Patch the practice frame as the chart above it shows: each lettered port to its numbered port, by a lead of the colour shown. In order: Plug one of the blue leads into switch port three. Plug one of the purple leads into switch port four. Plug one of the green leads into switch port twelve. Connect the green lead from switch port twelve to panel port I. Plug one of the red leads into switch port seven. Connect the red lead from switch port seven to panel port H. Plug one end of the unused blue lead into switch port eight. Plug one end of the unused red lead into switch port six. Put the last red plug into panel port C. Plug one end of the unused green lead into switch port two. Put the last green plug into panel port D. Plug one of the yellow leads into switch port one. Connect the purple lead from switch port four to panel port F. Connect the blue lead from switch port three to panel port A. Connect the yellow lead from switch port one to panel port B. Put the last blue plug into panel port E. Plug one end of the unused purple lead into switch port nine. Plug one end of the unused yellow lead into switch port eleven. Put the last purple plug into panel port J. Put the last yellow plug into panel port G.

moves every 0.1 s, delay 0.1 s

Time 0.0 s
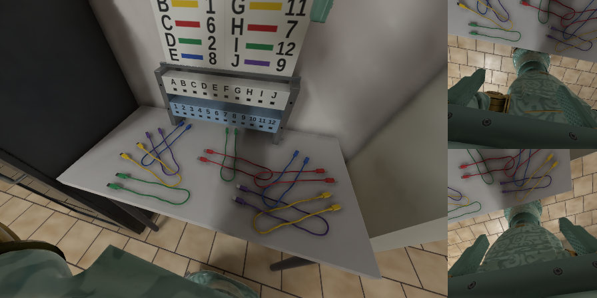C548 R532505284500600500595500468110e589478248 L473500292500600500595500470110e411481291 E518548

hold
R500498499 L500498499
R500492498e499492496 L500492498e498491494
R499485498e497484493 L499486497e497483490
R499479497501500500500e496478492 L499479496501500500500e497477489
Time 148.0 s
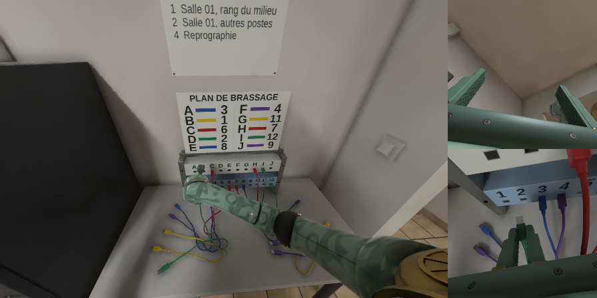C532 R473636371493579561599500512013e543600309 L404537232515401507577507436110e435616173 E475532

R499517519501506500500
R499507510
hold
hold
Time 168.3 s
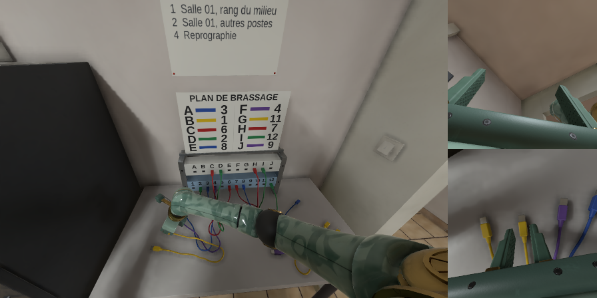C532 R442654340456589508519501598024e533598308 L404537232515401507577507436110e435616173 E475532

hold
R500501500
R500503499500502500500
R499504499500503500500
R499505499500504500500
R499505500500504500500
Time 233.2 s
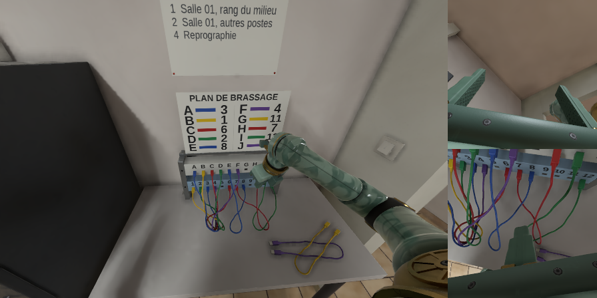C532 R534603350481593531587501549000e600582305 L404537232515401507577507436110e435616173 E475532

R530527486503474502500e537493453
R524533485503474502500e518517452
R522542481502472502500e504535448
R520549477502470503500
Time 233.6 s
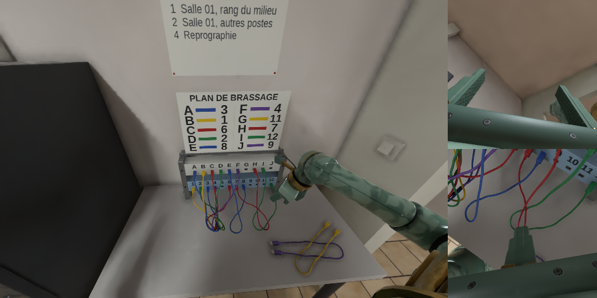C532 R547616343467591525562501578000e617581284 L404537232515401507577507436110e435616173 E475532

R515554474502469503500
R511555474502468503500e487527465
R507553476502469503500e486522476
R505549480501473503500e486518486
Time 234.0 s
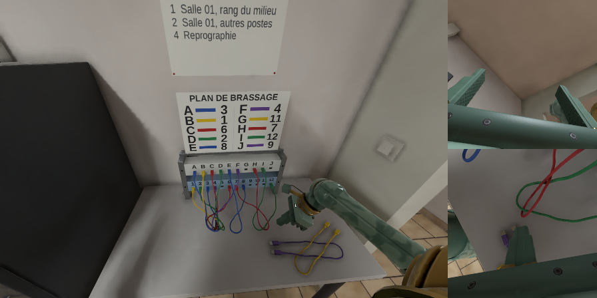C532 R553639333454588509521501598000e613595265 L404537232515401507577507436110e435616173 E475532

R503538486500482502500
R501525492500490501527
R500512497
hold
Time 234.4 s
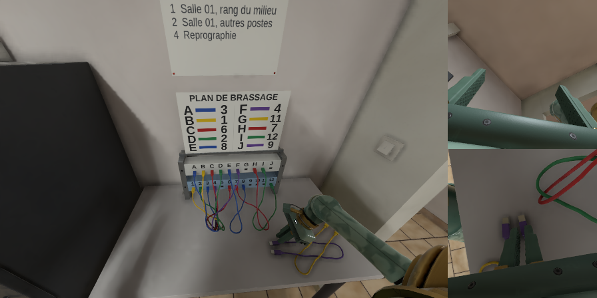C532 R554653327450587498498501600027e608601261 L404537232515401507577507436110e435616173 E475532

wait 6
R500499500
hold
hold
R500500500500500500497
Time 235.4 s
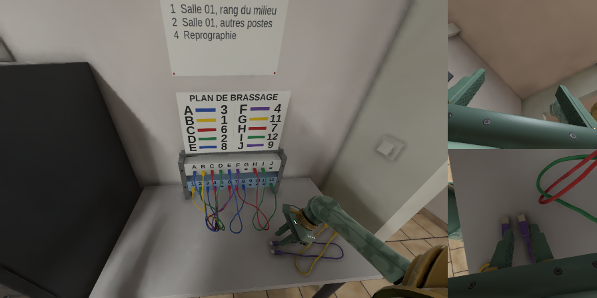C532 R554653327450587498498501600027e608601261 L404537232515401507577507436110e435616173 E475532

R500501500500500502500
R499503500500499504500
R499504500500498505500
R498504500500498506500
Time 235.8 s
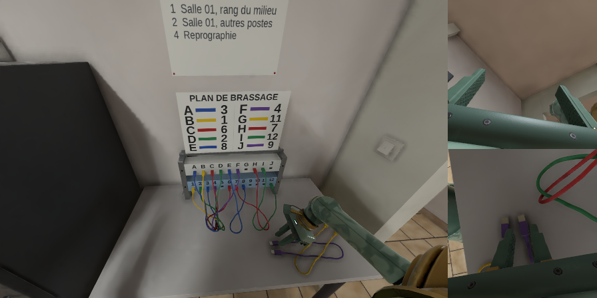C532 R554654327447585498497501600024e607602261 L404537232515401507577507436110e435616173 E475532

R498504500499499507500
R499505500499499506500
R499505500500499506500
R499505500500500506500
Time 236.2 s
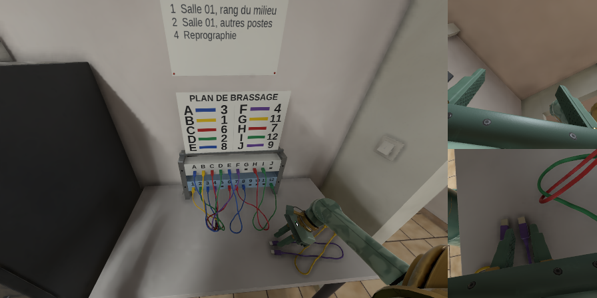C532 R553656327440580496495501600024e605603261 L404537232515401507577507436110e435616173 E475532

R499505500500500505500
R499504500499500505500
R499504500499500506500
R499504500500500505500
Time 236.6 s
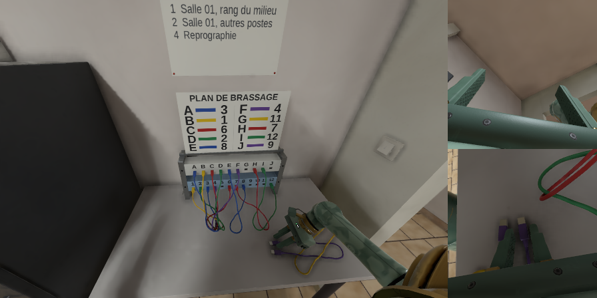C532 R553658327434575495494501600024e604605260 L404537232515401507577507436110e435616173 E475532

R500505499
R500503499
hold
R500500500
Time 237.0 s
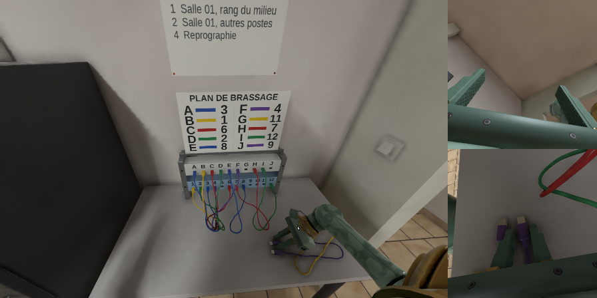C532 R552660327431572495494501600024e603606260 L404537232515401507577507436110e435616173 E475532

R500500500500500500476
hold
hold
hold
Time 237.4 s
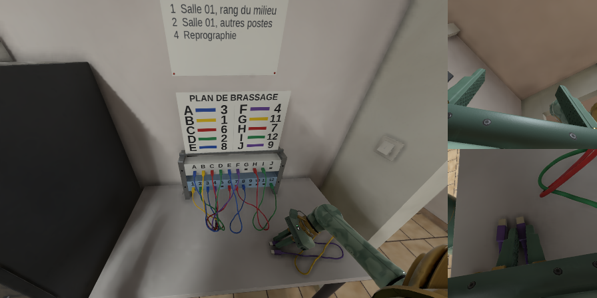C532 R552660327431572495494501600013e603606260 L404537232515401507577507436110e435616173 E475532

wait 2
R500488500
R500475500
R498460501e516486502
R497449501e519482505
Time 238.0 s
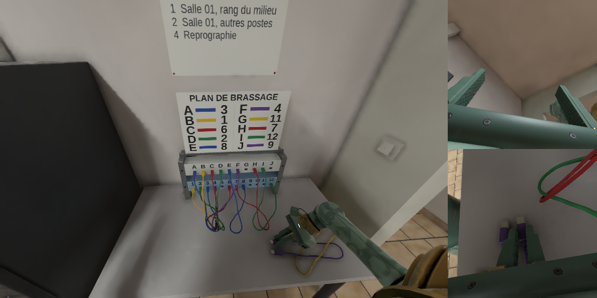C532 R552653327431572496495501600013e607602260 L404537232515401507577507436110e435616173 E475532

R496443502e521478509
R495442503500500502500
R494442505500504502500
R495442506500509502500
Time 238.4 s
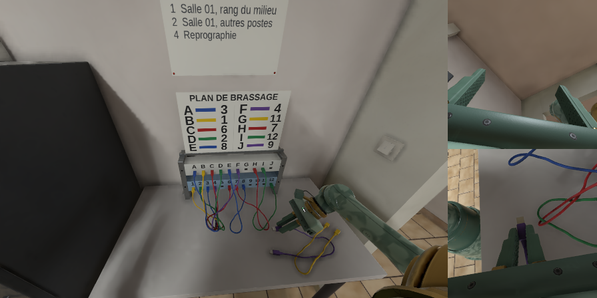C532 R551629329430572497496500600013e616592264 L404537232515401507577507436110e435616173 E475532

R494442508500514502500e513481503
R493442510500518502500e510484503
R493443512500520501500e509484507
R494445516500521501500
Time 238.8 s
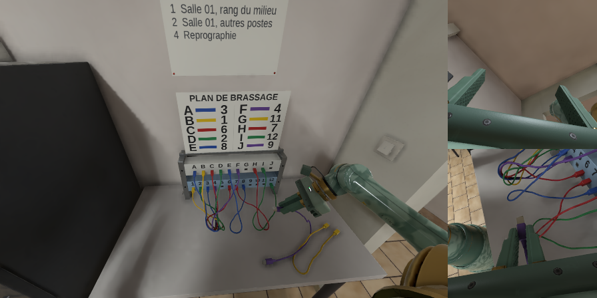C532 R548605333430571513518500598013e621584266 L404537232515401507577507436110e435616173 E475532

R494449524500522501500
R493455533501522502500
R492474543501522502500
R490496548501521501500
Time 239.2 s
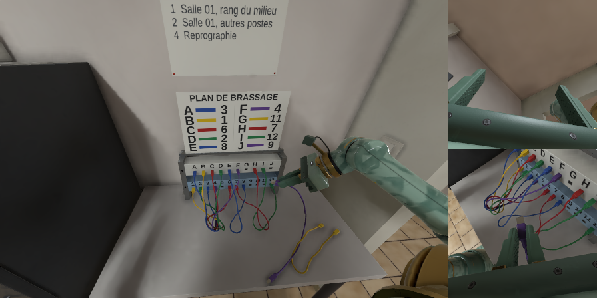C532 R546585345437570534548500588013e624573277 L404537232515401507577507436110e435616173 E475532

R487521543500522500500
R485539532500522500500e496484522
R484549519501522501500e490505517
R485553511501522501500e479542509
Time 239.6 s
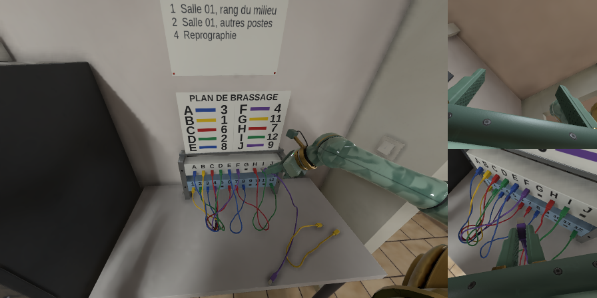C532 R540596361451570551573501569013e622566287 L404537232515401507577507436110e435616173 E475532

R484555509500521501500e467567502
R484555511500521500500
R488554517500522500500
R493553521500522500500
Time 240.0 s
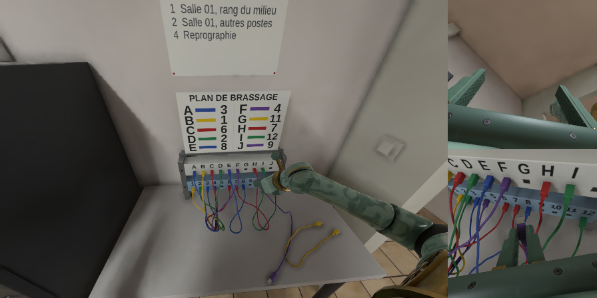C532 R534618366468570564590501543013e606593287 L404537232515401507577507436110e435616173 E475532

R499549526500521500500
R503543529499521500500
R505530525499517500500
R505518518500512499500
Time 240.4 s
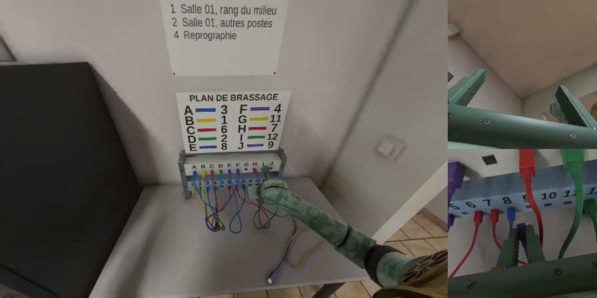C532 R534637377489570570599502514013e590606287 L404537232515401507577507436110e435616173 E475532

R503509509500506499500
hold
hold
hold
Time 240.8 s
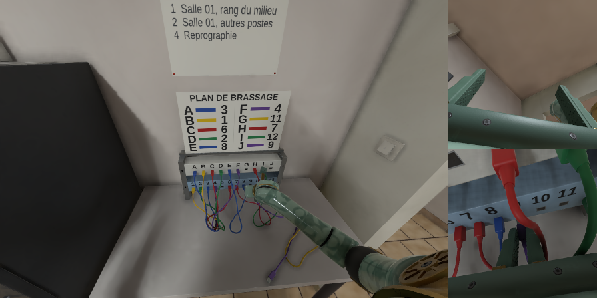C532 R535641380495570571600501506013e587607288 L404537232515401507577507436110e435616173 E475532

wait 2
R500500502
R500500503
R500500504
R500499504
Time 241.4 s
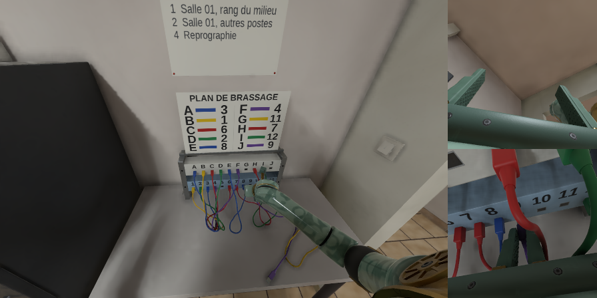C532 R535641381495570571600501506013e586607288 L404537232515401507577507436110e435616173 E475532

R500499504
R500499505
R500500505
R499499506
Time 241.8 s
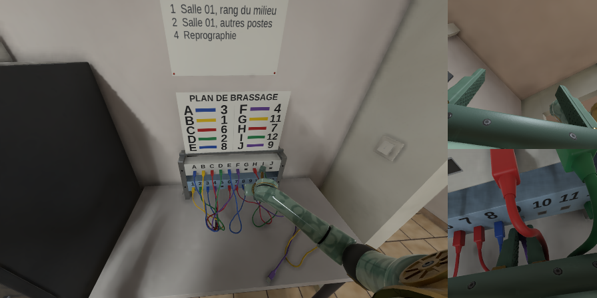C532 R535641383495570571600502506013e585607290 L404537232515401507577507436110e435616174 E475532

R499499507
R499499508
R499499509
R499499511
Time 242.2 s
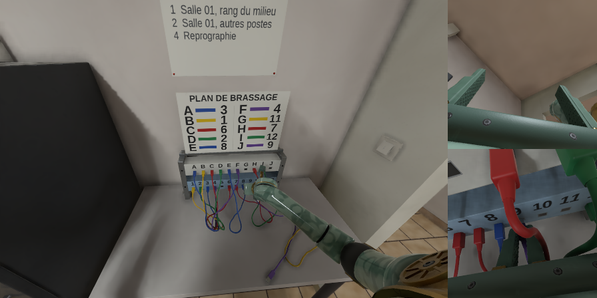C532 R535641384495570571600502506013e585607291 L404537232515401507577507436110e435616174 E475532

R499499511
R499499513
R499499514
R499499516
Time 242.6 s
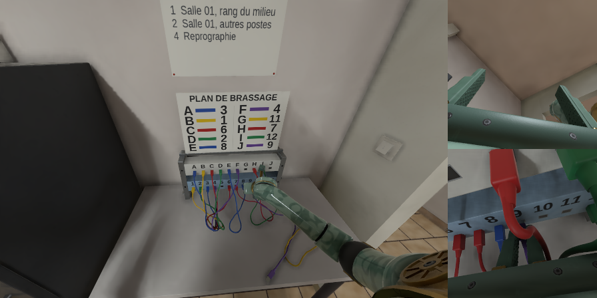C532 R535641386494570571600502506013e584607292 L404537232515401507577508436110e435616175 E475532

R499499516500500499500
R499499516
R499499516
R499499515
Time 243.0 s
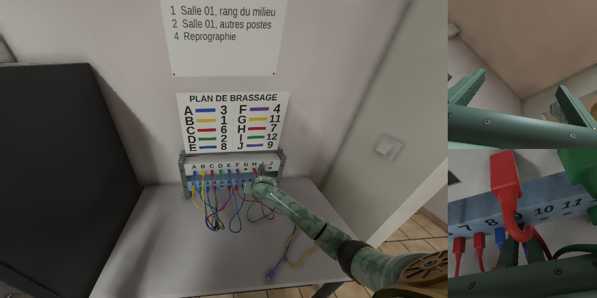C532 R534641387494570571600502506013e583607293 L404537232515401507577508436110e435616175 E475532

hold
hold
hold
R500499506
R500499500
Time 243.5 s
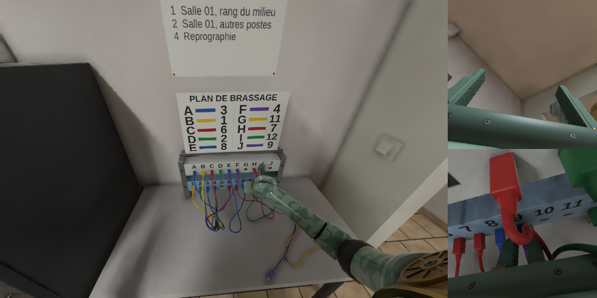C532 R535641386494570571600502506013e584607292 L404537232515401507577507436110e435616174 E475532

R500499499
R499499499
hold
hold
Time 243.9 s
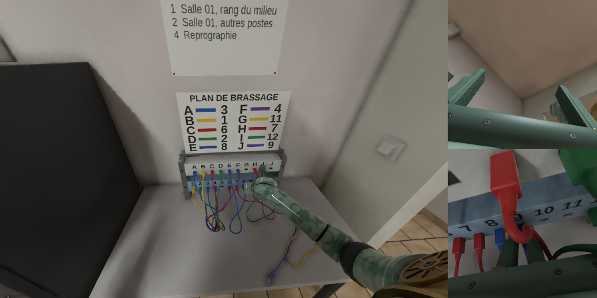C532 R535641385495569572600502506013e584607290 L404537232515401507577507436110e435616173 E475532

hold
R500499498
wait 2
R500500499498500499511
R500499498
R500492489
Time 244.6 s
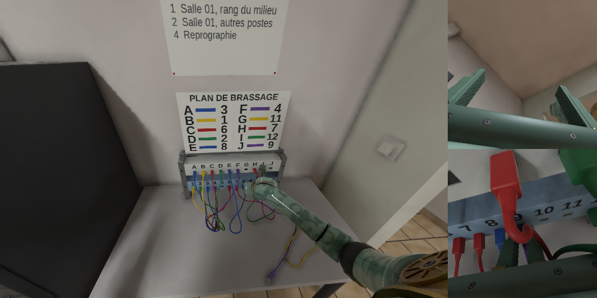C532 R535641385495570572600501506024e584607290 L404537232515401507577507436110e435616173 E475532

R501482481
R502468472e514498491
R503456467e514497492
R504448468e509497496
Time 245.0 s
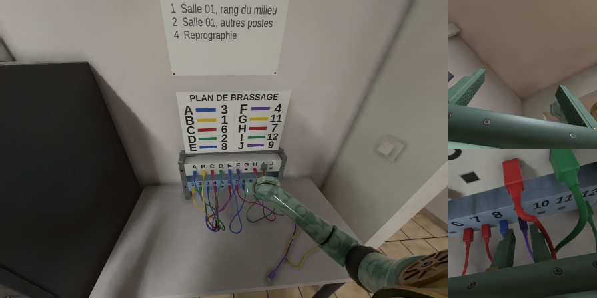C532 R535631376495570571600501506024e589607287 L404537232515401507577507436110e435616173 E475532

R506445474
R517448483
R531456490500501500500
R546475495499505500500
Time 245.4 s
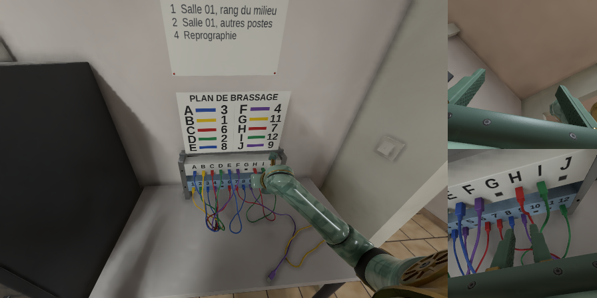C532 R539611368495570571600501506024e591605287 L404537232515401507577507436110e435616173 E475532

R557494498497511500500
R560508496496517500500
R559515492495521500500
R558520486495524500500
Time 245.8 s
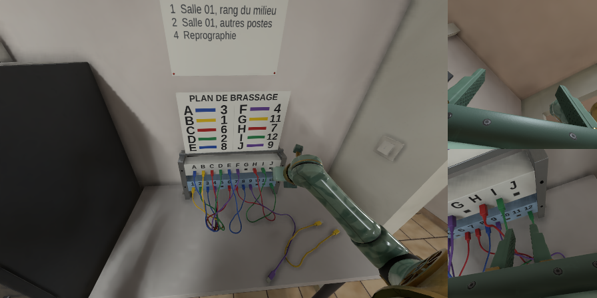C532 R563607365507573568599502488024e602602279 L404537232515401507577507436110e435616173 E475532

R556524482495525501500
R552527478495525501500
R550530475495525502500
R548532473495525502500
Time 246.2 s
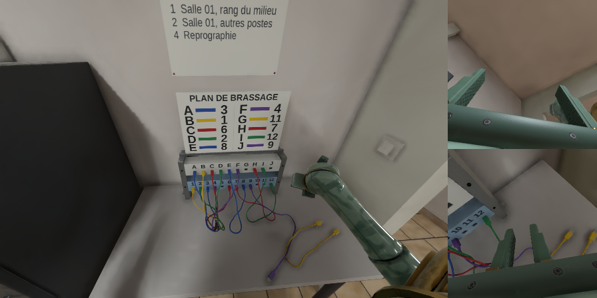C532 R586618357527578556589502455024e602605267 L404537232515401507577507436110e435616173 E475532

R547533472495525503500
R545534470495525503500e495506475
R542535470496524503500e496505477
R538536471496524503500e493506480
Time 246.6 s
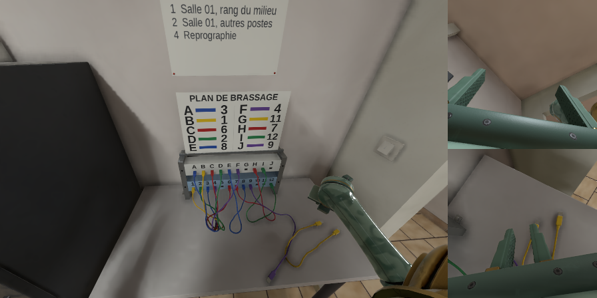C532 R605632345540583538567502426024e600608256 L404537232515401507577507436110e435616173 E475532

R533536474497522504500e492506485
R523531481498516503500e494504490
R513522489499510501500e496502495
R505512496
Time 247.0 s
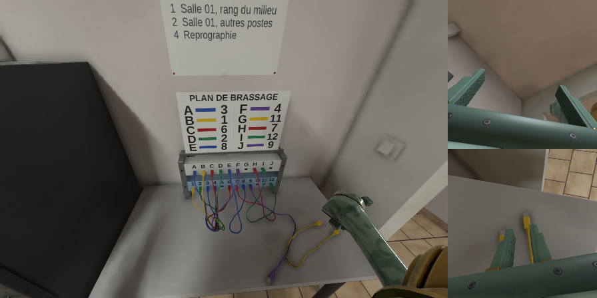C532 R617646335544586524545501411024e598610251 L404537232515401507577507436110e435616173 E475532

R501504499500501500500
hold
hold
R501506503500501500500
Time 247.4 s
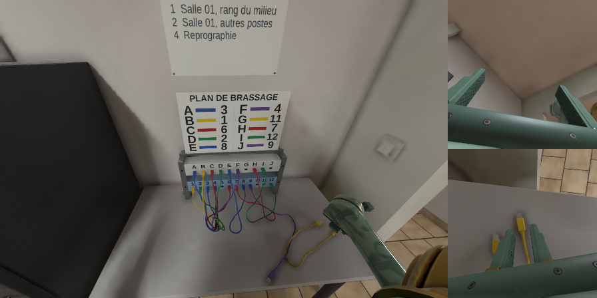C532 R618648335545586522543501410024e598610251 L404537232515401507577507436110e435616173 E475532

R502512505499502500500
R503515507
R503514506500501500500
R502509503
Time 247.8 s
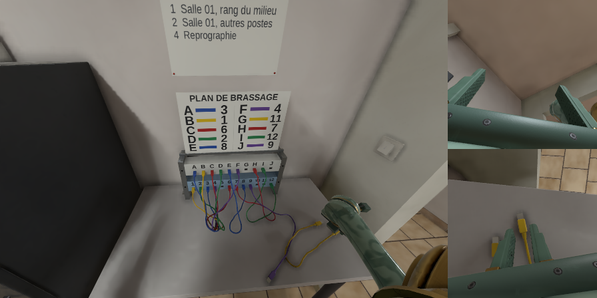C532 R619653337546587521541500409024e597610253 L404537232515401507577507436110e435616173 E475532

hold
hold
hold
R500501500501501499500
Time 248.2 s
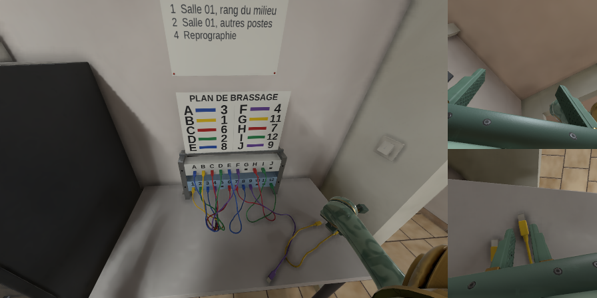C532 R619655337546587521540501409024e597610254 L404537232515401507577507436110e435616173 E475532

R501503500502501496500
R501504501502501494500
R501505501502501494500
R501505501503501494500
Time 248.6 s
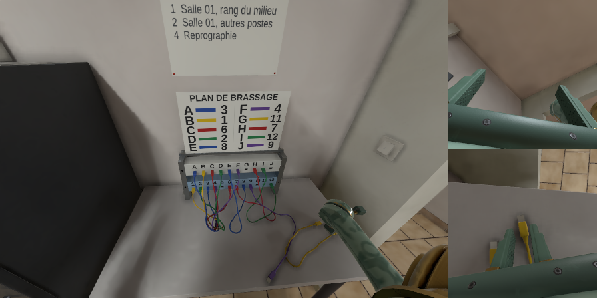C532 R619656338552583522539500408024e596611253 L404537232515401507577507436110e435616173 E475532

R502504500503500493500
R502504500503500493500
R502504500503500494500
R501505501503500494500
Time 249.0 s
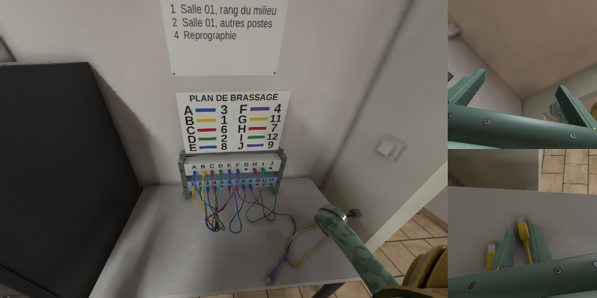C532 R620658338560576525539500408024e596611252 L404537232515401507577507436110e435616173 E475532

R501504500502500495500
R500504500501500497500
R500503500501500499500
R500501500
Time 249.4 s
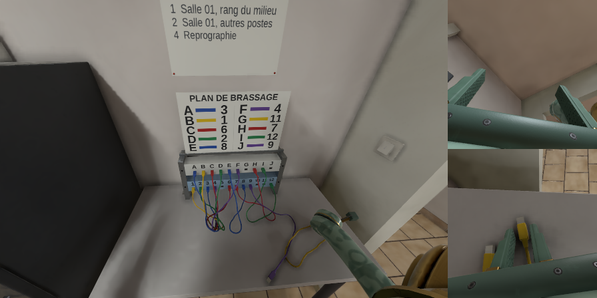C532 R620660338564572527539500408024e595611252 L404537232515401507577507436110e435616173 E475532

hold
R500499500500500500476
R500500500
R500500500
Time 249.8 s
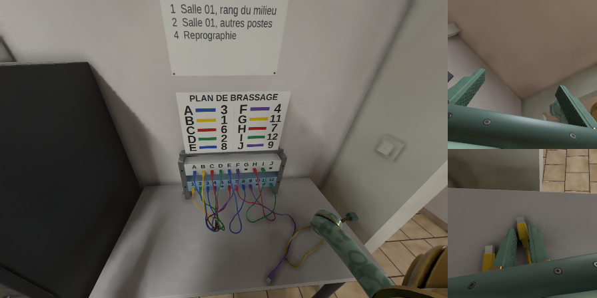C532 R620660338564572527539501408013e595611252 L404537232515401507577507436110e435616173 E475532

hold
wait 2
R499490500500499500500e505497499
R498477501500497500500
R495463505500494500500
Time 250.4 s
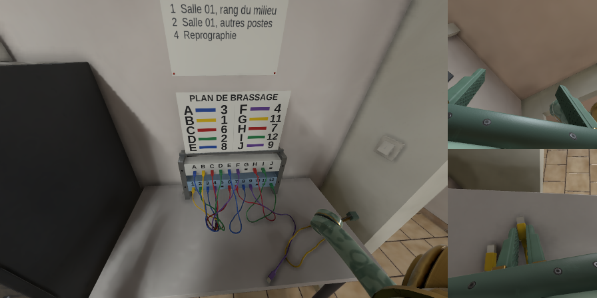C532 R620657338563572528540501408013e596611251 L404537232515401507577507436110e435616173 E475532

R491455509500490499500e508494500
R486452513500487499500e511492504
R482453516500485499500e511493509
R479455519500484499500e508495514
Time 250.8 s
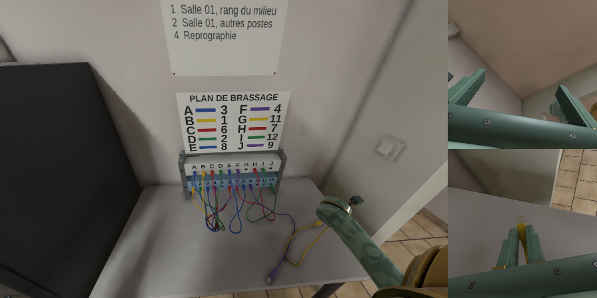C532 R615639342558572538554501416013e600608251 L404537232515401507577507436110e435616174 E475532

R475457521500484499500e505496519
R473459522500485500500e503496523
R471461522500485500500e502496527
R468464522500484500500e500496529
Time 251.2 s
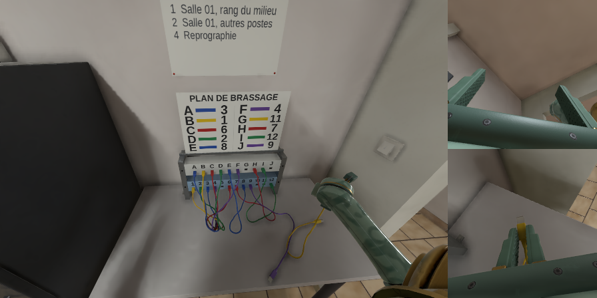C532 R603619353547572552574500433013e602606262 L404537232515401507577507436110e435616173 E475532

R465467522501484500500e498496531
R461471521501485500500e495496531
R457476518500485500500e493496531
R453486514500484500500
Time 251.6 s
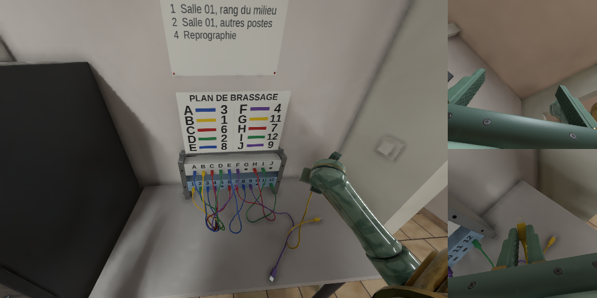C532 R587606362534571561587500451013e600604275 L404537232515401507577507436110e435616173 E475532

R451497510501484500500
R452511505501484500500
R455524501500484500500
R462535502500484500500
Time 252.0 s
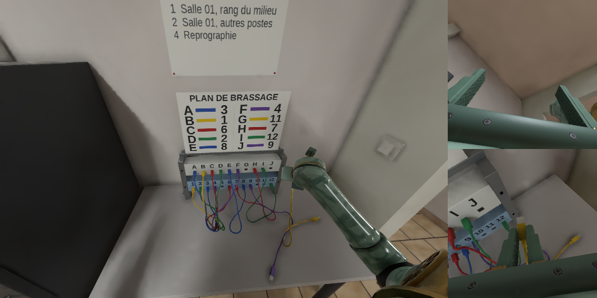C532 R569608365522571567595499470013e598604280 L404537232515401507577507436110e435616173 E475532

R470543507500484501500
R479547514500484501500e514491495
R485547520501484501500e512490502
R489543526501486501500e505493508
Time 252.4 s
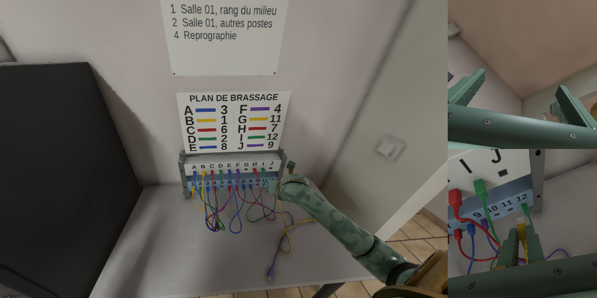C532 R556628371504571571600500495013e601602278 L404537232515401507577507436110e435616173 E475532

R492537528501489500500
R494526524500493500500
R496516517
R499507509
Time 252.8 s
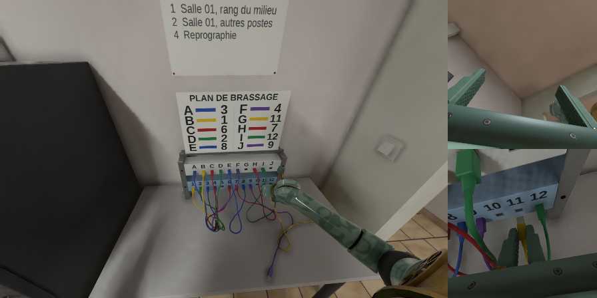C532 R553640380496571571600500506013e599602284 L404537232515401507577507436110e435616173 E475532

R500502503
hold
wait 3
R500501499
hold
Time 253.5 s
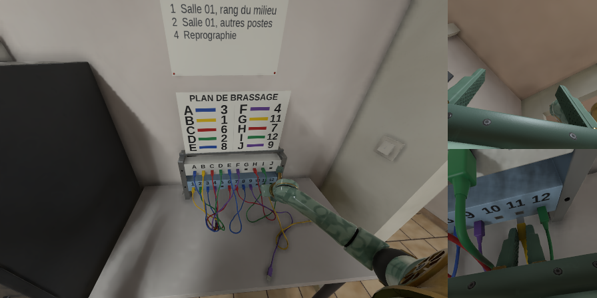C532 R553641381496570571600500506013e598602284 L404537232515401507577507436110e435616173 E475532

hold
hold
R501499501
R501499503
R500498504499500500500
